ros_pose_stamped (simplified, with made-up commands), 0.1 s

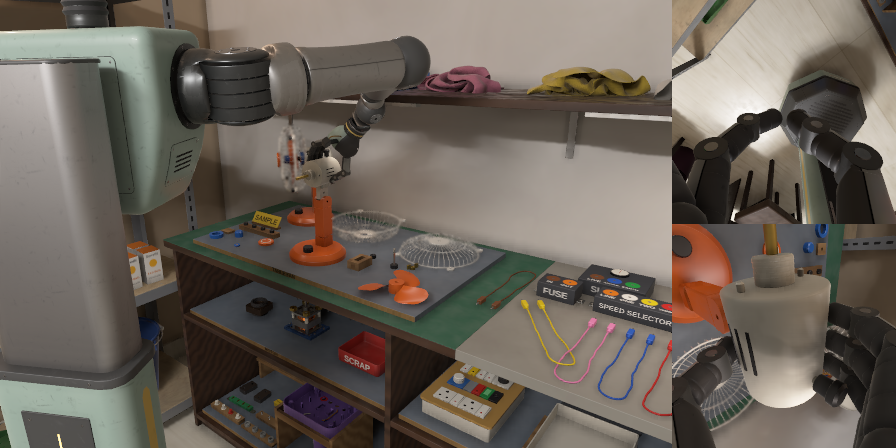R 704 -230 1057, 29 61 -73, 33 66 68, 65, tips 0 -45 144, 23 39 147, 0 38 147, -23 37 147. L 409 395 965, -1 0 -100, 25 -97 -1, 3, tips 0 11 145, 23 -103 129, 0 -9 146, -23 -103 129. Base. Camera -725 -541 1369, 93 18 -31, 18 -98 -2
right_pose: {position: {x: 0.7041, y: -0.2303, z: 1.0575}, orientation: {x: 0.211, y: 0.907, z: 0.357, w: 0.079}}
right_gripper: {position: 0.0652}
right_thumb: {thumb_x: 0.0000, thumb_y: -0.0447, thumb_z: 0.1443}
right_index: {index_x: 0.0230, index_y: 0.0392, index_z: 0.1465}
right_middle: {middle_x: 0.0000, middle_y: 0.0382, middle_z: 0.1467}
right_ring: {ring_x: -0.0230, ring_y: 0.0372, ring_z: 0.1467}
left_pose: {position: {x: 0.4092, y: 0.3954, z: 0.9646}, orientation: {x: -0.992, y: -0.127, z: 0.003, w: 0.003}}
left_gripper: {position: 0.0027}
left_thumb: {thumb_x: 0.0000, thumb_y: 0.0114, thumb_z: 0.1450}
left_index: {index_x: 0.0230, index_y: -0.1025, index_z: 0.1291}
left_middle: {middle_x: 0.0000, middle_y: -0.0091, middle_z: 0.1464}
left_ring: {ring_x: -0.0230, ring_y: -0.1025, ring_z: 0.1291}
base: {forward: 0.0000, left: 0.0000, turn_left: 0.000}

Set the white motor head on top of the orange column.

right_pose: {position: {x: 0.7051, y: -0.2311, z: 1.0574}, orientation: {x: 0.211, y: 0.906, z: 0.358, w: 0.079}}
right_gripper: {position: 0.0502}
right_thumb: {thumb_x: 0.0000, thumb_y: -0.0030, thumb_z: 0.1330}
right_index: {index_x: 0.0230, index_y: 0.0163, index_z: 0.1424}
right_middle: {middle_x: 0.0000, middle_y: 0.0153, middle_z: 0.1416}
right_ring: {ring_x: -0.0230, ring_y: 0.0143, ring_z: 0.1417}
left_pose: {position: {x: 0.4092, y: 0.3955, z: 0.9643}, orientation: {x: -0.992, y: -0.127, z: 0.002, w: 0.002}}
left_gripper: {position: 0.0026}
left_thumb: {thumb_x: 0.0000, thumb_y: 0.0115, thumb_z: 0.1445}
left_index: {index_x: 0.0230, index_y: -0.1024, index_z: 0.1292}
left_middle: {middle_x: 0.0000, middle_y: -0.0092, middle_z: 0.1463}
left_ring: {ring_x: -0.0230, ring_y: -0.1024, ring_z: 0.1292}
